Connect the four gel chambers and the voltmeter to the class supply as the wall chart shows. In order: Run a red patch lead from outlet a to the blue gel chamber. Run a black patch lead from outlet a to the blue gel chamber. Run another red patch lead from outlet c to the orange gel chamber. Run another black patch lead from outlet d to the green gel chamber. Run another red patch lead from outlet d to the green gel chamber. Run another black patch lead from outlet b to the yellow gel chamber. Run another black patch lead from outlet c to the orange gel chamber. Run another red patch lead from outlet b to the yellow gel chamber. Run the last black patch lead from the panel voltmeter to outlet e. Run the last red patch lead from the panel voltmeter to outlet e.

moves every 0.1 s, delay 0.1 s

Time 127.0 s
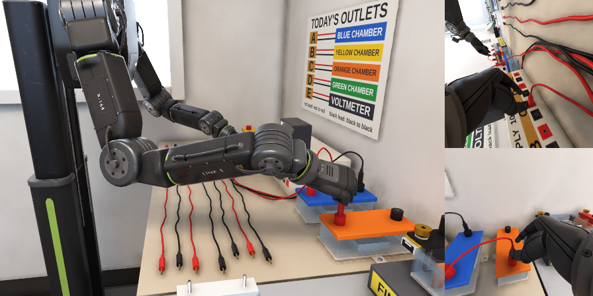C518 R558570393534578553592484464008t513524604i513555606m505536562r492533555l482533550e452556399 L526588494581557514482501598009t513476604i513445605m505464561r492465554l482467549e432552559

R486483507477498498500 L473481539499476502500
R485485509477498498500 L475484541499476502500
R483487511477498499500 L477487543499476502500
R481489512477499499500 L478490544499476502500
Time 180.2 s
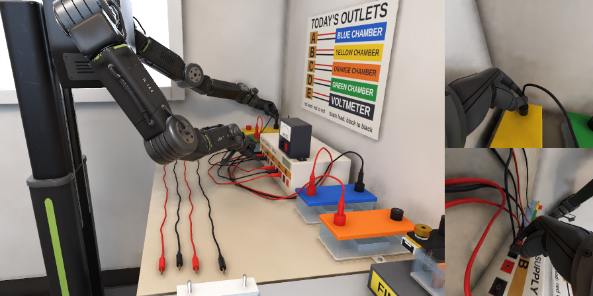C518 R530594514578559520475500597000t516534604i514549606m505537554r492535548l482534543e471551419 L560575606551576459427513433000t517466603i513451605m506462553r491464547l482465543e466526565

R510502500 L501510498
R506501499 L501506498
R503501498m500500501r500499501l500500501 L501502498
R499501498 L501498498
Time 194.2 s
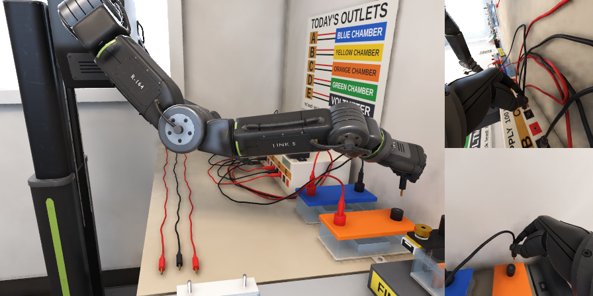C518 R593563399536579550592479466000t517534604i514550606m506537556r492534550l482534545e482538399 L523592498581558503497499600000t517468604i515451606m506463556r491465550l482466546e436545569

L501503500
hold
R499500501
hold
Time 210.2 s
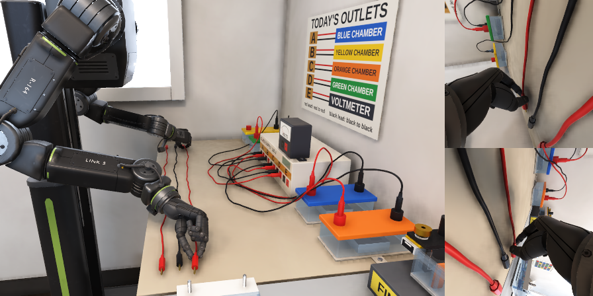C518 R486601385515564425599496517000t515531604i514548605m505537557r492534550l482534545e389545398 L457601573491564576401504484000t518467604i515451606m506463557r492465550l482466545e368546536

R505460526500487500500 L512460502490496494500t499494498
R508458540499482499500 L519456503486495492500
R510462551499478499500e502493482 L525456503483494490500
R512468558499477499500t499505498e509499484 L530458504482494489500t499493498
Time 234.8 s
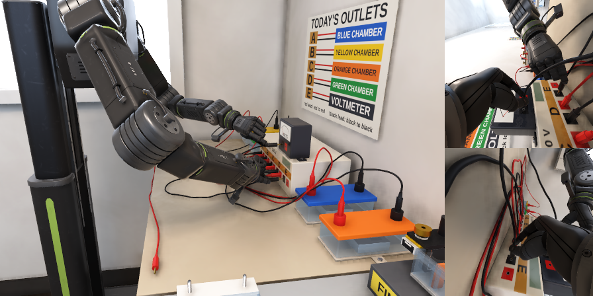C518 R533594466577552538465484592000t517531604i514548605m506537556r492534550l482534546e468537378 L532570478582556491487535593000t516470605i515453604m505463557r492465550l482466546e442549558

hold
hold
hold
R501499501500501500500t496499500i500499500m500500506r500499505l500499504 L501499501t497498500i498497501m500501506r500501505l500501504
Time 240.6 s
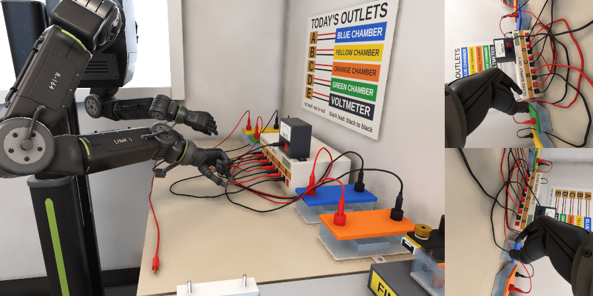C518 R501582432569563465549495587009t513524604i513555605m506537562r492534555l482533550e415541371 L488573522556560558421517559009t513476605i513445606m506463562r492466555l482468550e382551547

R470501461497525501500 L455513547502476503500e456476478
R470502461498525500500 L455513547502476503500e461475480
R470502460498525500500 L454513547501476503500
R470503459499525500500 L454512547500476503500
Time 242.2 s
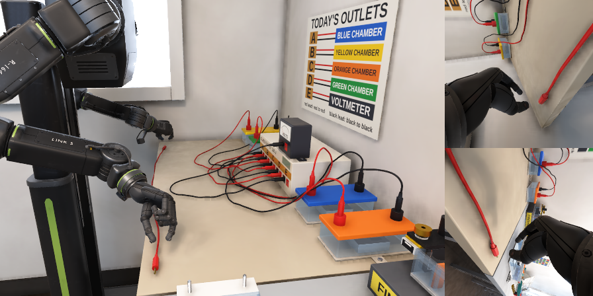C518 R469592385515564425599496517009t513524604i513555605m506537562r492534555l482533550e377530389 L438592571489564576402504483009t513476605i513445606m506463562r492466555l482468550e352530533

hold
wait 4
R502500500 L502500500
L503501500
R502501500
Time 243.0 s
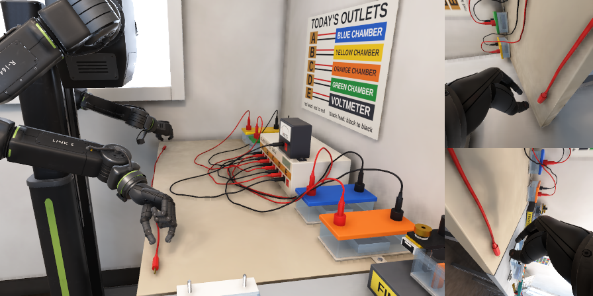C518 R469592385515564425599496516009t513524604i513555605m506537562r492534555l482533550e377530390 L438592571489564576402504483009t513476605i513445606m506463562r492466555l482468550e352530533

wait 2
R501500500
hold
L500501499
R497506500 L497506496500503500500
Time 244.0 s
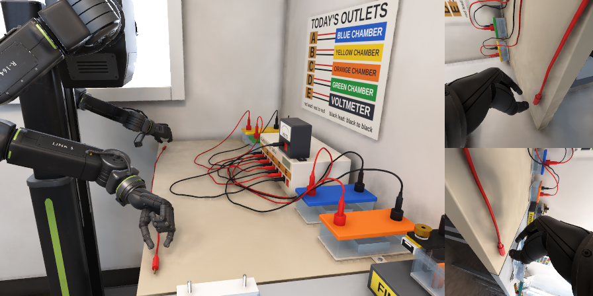C518 R467596385515564425599496516009t513524604i513555605m506537562r492534555l482533550e377531391 L437595569494563577401504489009t513476605i513445606m506463562r492466555l482468550e352529533

R498516501 L497518497499510500500
R500511500 L499513498
R501507500 L500507499
L500503500500501501500
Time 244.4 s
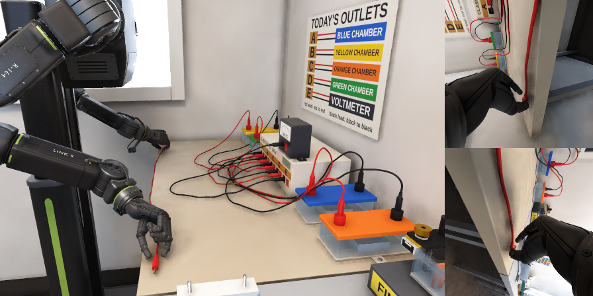C518 R466601385516564425598496517009t513524604i513555605m506537562r492534555l482533550e378532393 L435601568504564577400504502009t513476605i513445606m506463562r492466555l482468550e351528535

hold
hold
Rt500499501 L501501500500500500500
hold
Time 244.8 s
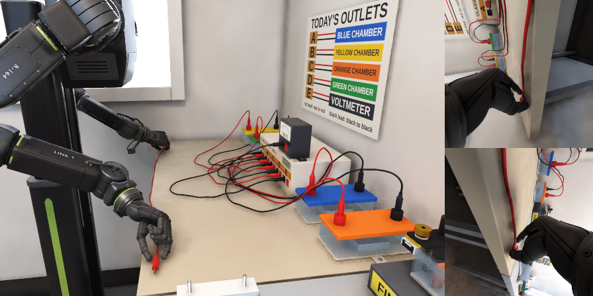C518 R466602385516564425599496517009t512524604i513555605m506537562r492534555l482533550e378533393 L435602568504564577400504503009t512476605i513445606m506463562r492466555l482468550e351528536

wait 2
Rt501503500i500498500 L501500502t500497500i500503500
R501500499t501506500i501495500 L502500503t501494500i501506500
Rt501506500 L502500503i501506500
Rt500506500i500495500 L502500502t501498500i501503500
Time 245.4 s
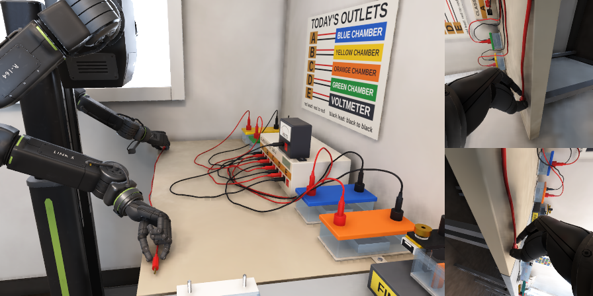C518 R466602385515564425599496517004t512527605i513552605m506537562r492534555l482533550e378533393 L435602568504564577400504503004t512473605i513449606m506463562r492466555l482468550e351528536

Rt501504499i500497499 Lt501494498i501506498
Rt501509497i501492497m500499498r500500498l501500499 Lt501493497i501507497m500500497r500500498l500499498
R501497500i501493498m500500497l501500498 L501497501t501493498i501507498l501500498
R501495500r500500497 L501494500t500496499i500504499r500500497l501500498
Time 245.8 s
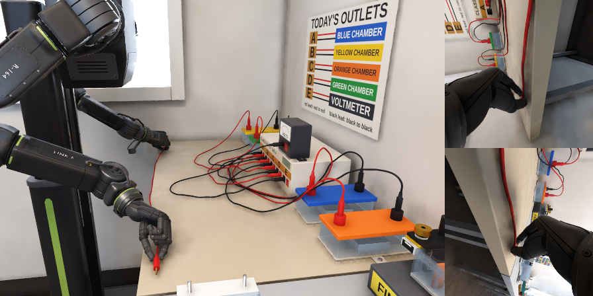C518 R466602385515564425599496517000t513531604i513548605m506537561r492534554l482533549e378533393 L435602569504564577400504503000t513470604i514453605m506463560r492466554l482467549e351528536

R501495500t500506498m500500497l501500498 Lm500500497l500500498
Rm500500497r500500498l500500498 Lr500500498
Rr500500498l500500498 Lr500499498
hold
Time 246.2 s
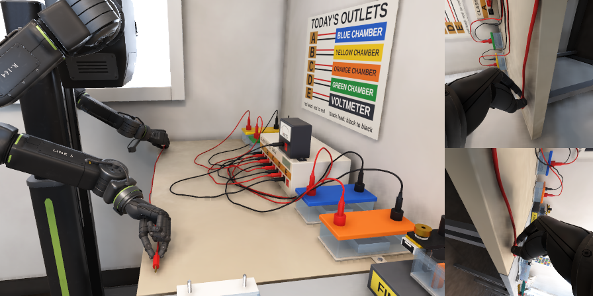C518 R466601385515564425599496517000t512532604i513548605m506537557r492534552l482533547e377532392 L436601569504564577400504503000t512470604i513453605m506463557r492467551l482467546e351527536

Rt501506498m500500498r500501498l500501498 Lm500500499l500499499
hold
Lt506491497i502505498
hold
hold
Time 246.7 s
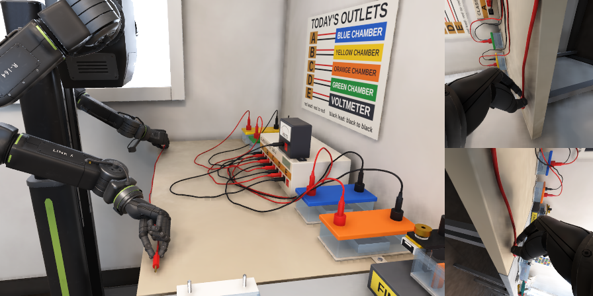C518 R466601385516564425599496517000t512532604i513548605m506537555r492534550l482534545e377532392 L435601569504564577400504503000t515469604i514452605m506463556r492466550l482466545e351527536

Lt502494498
Li500506498
Lt499495498
Lt498495498
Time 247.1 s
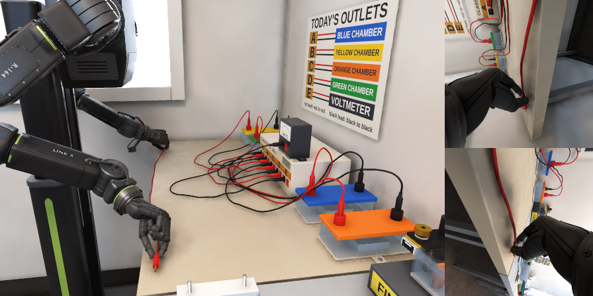C518 R466601385516564425599496517000t512532604i513548605m506537555r492534550l482534545e377532392 L435601569504564577400504503000t517468604i515452605m506463556r492466550l482466545e351527536

hold
hold
hold
Rt506510496i502495498r500501499l500501500
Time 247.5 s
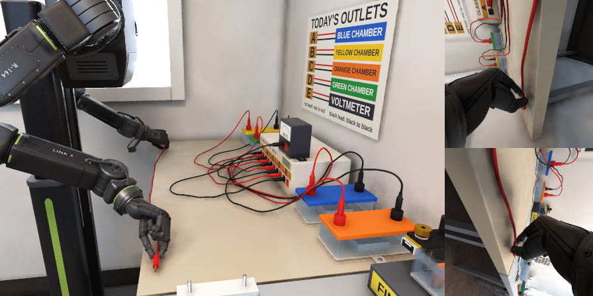C518 R466601385516564425599496517000t512532604i513548605m506537555r492534550l482534545e377532392 L435601569504564577400504503000t516469604i514452605m506463556r492466550l482466545e351527536

Rt506511496
hold
Rt503508497i501493498
Rt501506498
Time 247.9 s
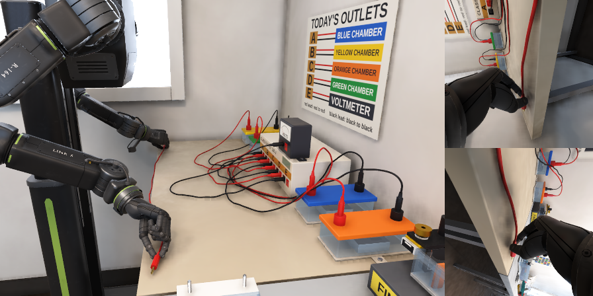C518 R466601385516564425599496517000t517534603i515550605m506537555r492535549l482535545e377532392 L435601569504564577400504503000t515469604i514452605m506463556r492466550l482466545e351527536

Rt499506498
hold
hold
hold
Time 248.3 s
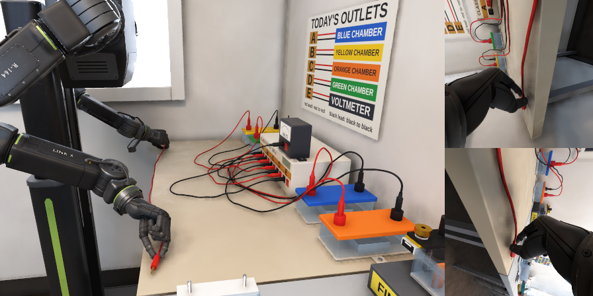C518 R466601385516564425599496517000t517533604i515550606m506537555r492535549l482535545e377532392 L435601569504564577400504503000t515469604i514452605m506463556r492466550l482466545e351527536

R503486505500497500500t500506498 L505486496500502499500t502495498
R506474511499493500500 L511472490500504497500
R512467522498488499500e498488486 L520462480501508495500e494488505
R517468532496483499500t500507498 L529460470501511492500e497493504
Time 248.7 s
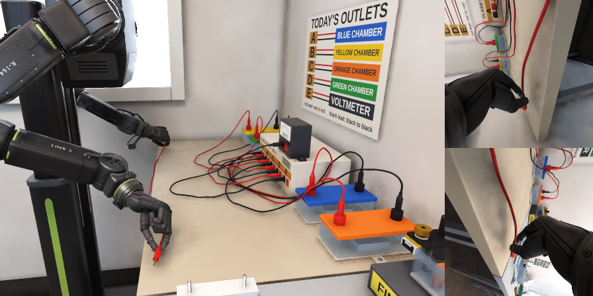C518 R467596387519564425598496521000t517533604i515549606m506537555r492535549l482535545e377530391 L437596567507564577400505505000t517469603i514452605m506463556r492466550l482466545e350526537

R522474540496479499500 L536463462502514491500e502501503
R526480544496477499500 L541467458502515490500t500495498
R528486546497476499500 L544472456502516490500
R528490546497476500500 L545475455502516490500
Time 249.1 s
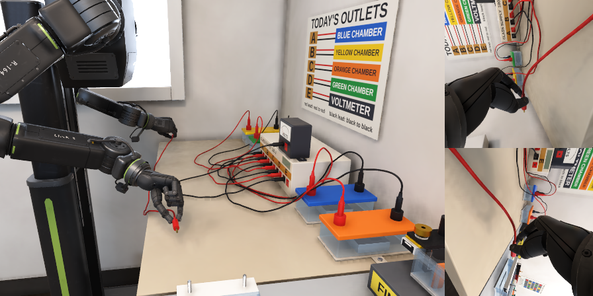C518 R475587400536560429590496543000t517533604i515549606m506537555r492535549l482535545e379529387 L449584555525561575403515520000t517469603i514452605m506463556r492466550l482466545e350525537

R529492545497476500500 L545477454502517490500
R529494544498476500500 L545479453502518491500
R529496542499476500500 L545481453503518492500
R529496540499476500500 L546482452503519492500
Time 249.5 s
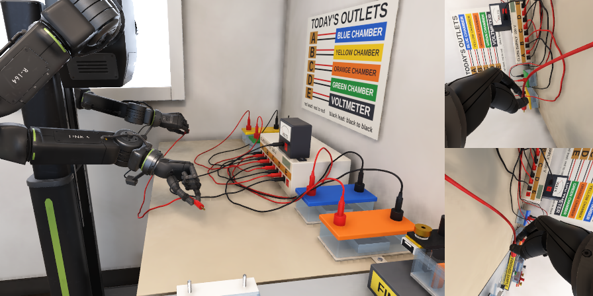C518 R484584415554558439576498565000t517533604i515549606m506537555r492535549l482535545e387535383 L464576539544555570411524538000t517469603i514452605m506463556r492466550l482466545e355532536

R530496538500476500500 L545483452502519493500e533531507
R530497537501476501500 L545483451502520494500e538532511
R531497535501476501500 L545484451502520495500e543532515
R531497533502476501500 L545484451502521496500
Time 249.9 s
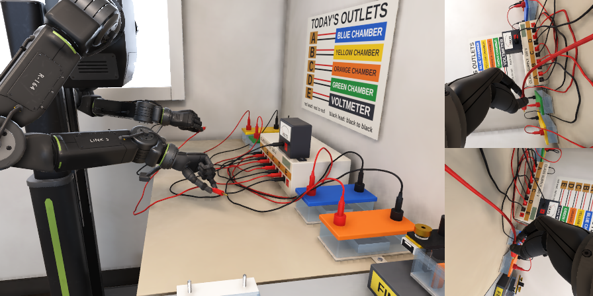C518 R494583429568558455556498583000t517533604i515549606m506537555r492535549l482535545e400540377 L480570523562549561422528556000t517469603i514452605m506463556r492466550l482466545e364542537

R531497531502476501500 L544485450501521497500
R531498530503475500500 L544485450501522498500
R532499528503476500500 L543486450500522499500
R532499526504476500500 L543487450500523500500
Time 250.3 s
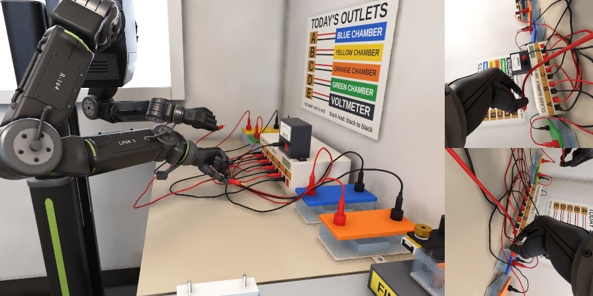C518 R504583440577559476532497595000t517533604i515549606m506537555r492535549l482535545e418541370 L495565507576546546438529573000t517469603i514452605m506463556r492466550l482466545e381552542

R532500525504476500500 L542488449499523502500
R532501523505476500500 L542489449498524503500
R533504521505476500500 L542492448497524504500
R533506518505477499500 L542496450496524504500
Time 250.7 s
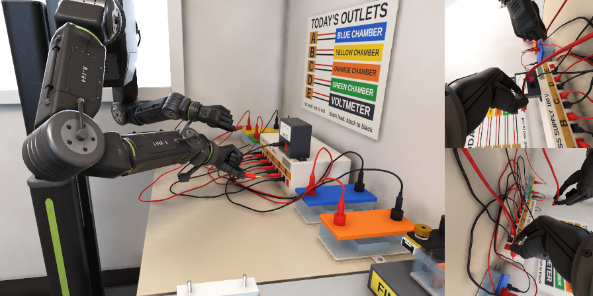C518 R514583449581559500505492600000t517533604i515549606m506537555r492535549l482535545e438538366 L509561489584547526457529586000t517469603i514452605m506463556r492466550l482466545e406558548

R532511516505477499500 L542502453496524505500
R530515513505477499500 L540509458495523505500
R527518510505479499500 L533516468495519504500
R523520506504482499500 L526520479496515504500
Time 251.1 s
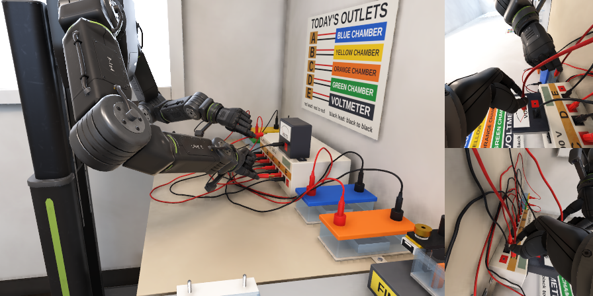C518 R524587456578558524479487597000t517533604i515549606m506537555r492535549l482535545e456533367 L523562473585552502479532593000t517469603i514452605m506463556r492466550l482466545e431556550

R516519504503488499500 L517519489
R510515502 L511516496
R505510502 L505511499
R502506501500499500500 L502507500499501500500
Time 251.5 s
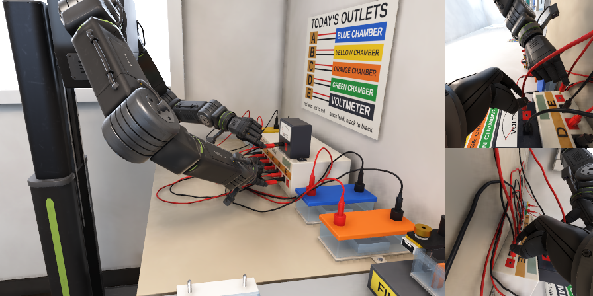C518 R530593458575556536467484593000t517533604i515549606m506537555r492535549l482535545e467531371 L529569468584554492487534593000t517469603i514452605m506463556r492466550l482466545e442552551

R501503501
hold
L500500501
hold
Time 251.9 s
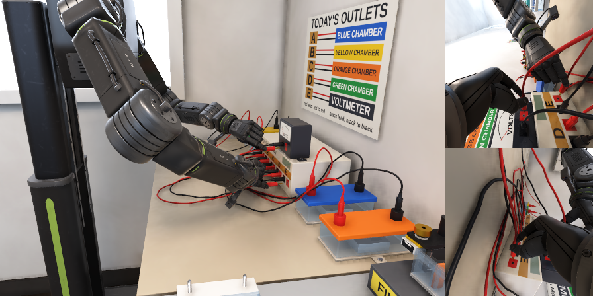C518 R530594458574556537466484593000t517533604i515549606m506537555r492535549l482535545e468531372 L529570468584554491488534593000t517469603i514452605m506463556r492466550l482466545e442552551

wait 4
R497499501 L498499501
L497499501
hold
L498499501
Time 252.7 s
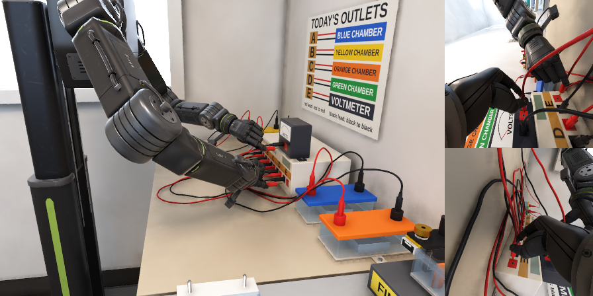C518 R530594458574556537466484593000t517533604i515549606m506537555r492535549l482535545e468531372 L529570468584554491488534593000t517469603i514452605m506463556r492466550l482466545e442552551

hold
R499499500
hold
R500499500 L500499502500502500500
R502499501500499499500 L502499504500506499500
R503499501 L504499506500510499500
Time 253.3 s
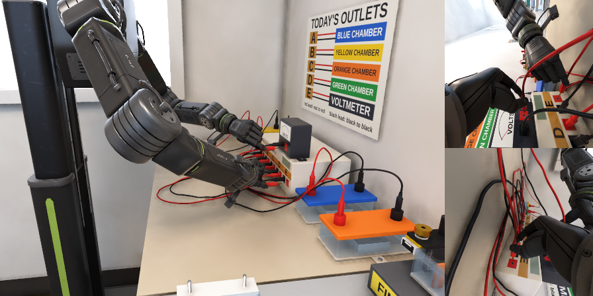C518 R530594458574556537466484593000t517533604i515549606m506537555r492535549l482535545e468531372 L529570469583554491488534593000t517469603i514452605m506463556r492466550l482466545e442552551

R504499501500498498500 L505499507500512499500
R505499500 L506499508500511499500
R505499500 L506499507
R505499501 L506499504
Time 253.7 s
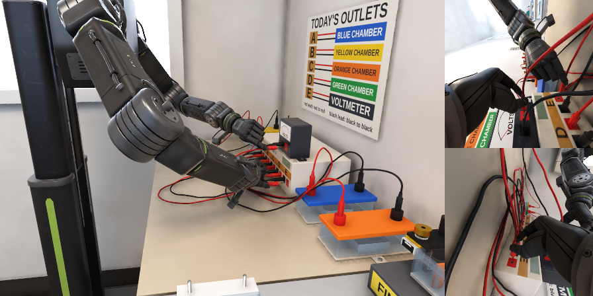C518 R531594458574555538464485592000t517533604i515549606m506537555r492535549l482535545e469531373 L531570470583553481500534594000t517469603i514452605m506463556r492466550l482466545e449545558

R505499501 L505499502
R505500501 L505499501
R506500501 L505499501
R505499501 L505499502
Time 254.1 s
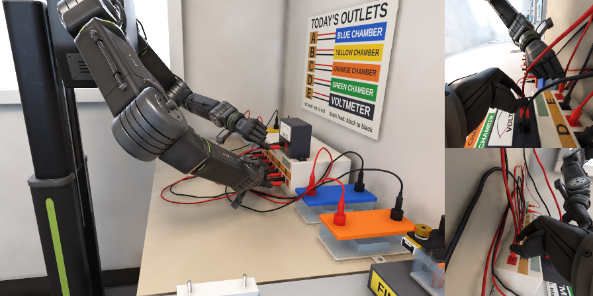C518 R533594458575554538464485592000t517533604i515549606m506537555r492535549l482535545e470531374 L533570471582553479502534594000t517469603i514452605m506463556r492466550l482466545e452542560

R503499501
hold
hold
hold
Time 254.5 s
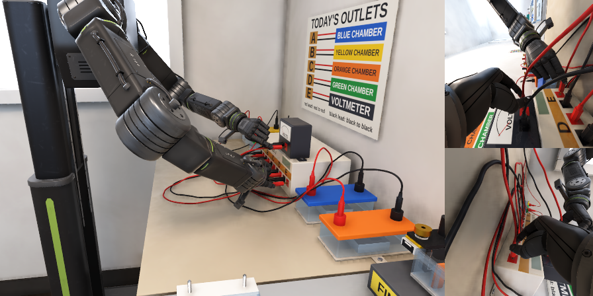C518 R535594458575555538464485592000t517533604i515549606m506537555r492535549l482535545e471531374 L534570471582553479502534594000t517469603i514452605m506463556r492466550l482466545e454541560

R501499501
R502499501
hold
hold
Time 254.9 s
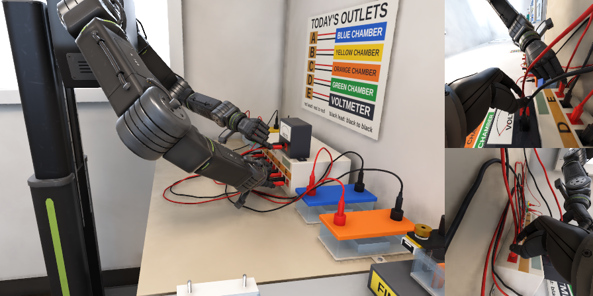C518 R535594458575555538464485592000t517533604i515549606m506537555r492535549l482535545e471531374 L534570471582553479502534594000t517469603i514452605m506463556r492466550l482466545e454541560

hold
R501499501500501500500t496502500i499496499m499499507r500498506l500498505 L501499500t496500500i499502499m500501506r500501505l500501504
R502499502500502500500t497506498i500491497m500499505r500499505l500498504 L502500501t497496499i500505498m500501503r500500502l500501502
R503499502500503500500t497511496i501486495m500500501r500500501l500500501 L504500501m499500500r499499499l501500500
R504500502500503500500t499514494i502484493m500500497r500500498l501501498 L505500501m500500497r500500498
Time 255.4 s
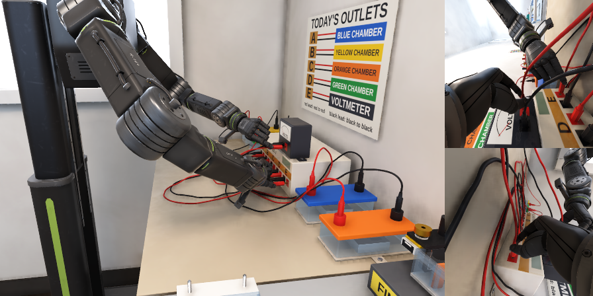C518 R535594458575555538465484592000t516533604i514549606m505536560r492534553l482533548e471531375 L535570471582553479502534594000t515470603i514453605m506464560r492466553l482467548e454541560

R507500502t499514494r500500498 L508500502t498494499i501507498r500500498l501499498
R511500502500502500500i503484493m500500497r500500498l501501498 L511500502t498493498i501508497m500500497r500500498l500500498
R513500502i503485494r500500498 L514500503t498491497i502510496
R513500502t498514494m500500497r500500498l500500498 L513500502t498489496i502512495m500500497r500500498l500500498
